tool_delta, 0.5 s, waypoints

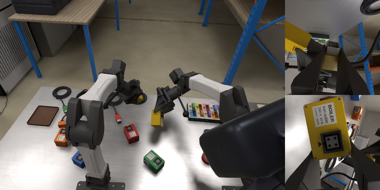R 89 703 626, -82 52 -24, -42 -83 -37, 55. L -31 658 666, 62 71 33, -25 -22 94, 26. Camera 817, 1 68 73, 100 -2 0

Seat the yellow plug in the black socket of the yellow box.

R463466505506490559490 L465521529487472501490
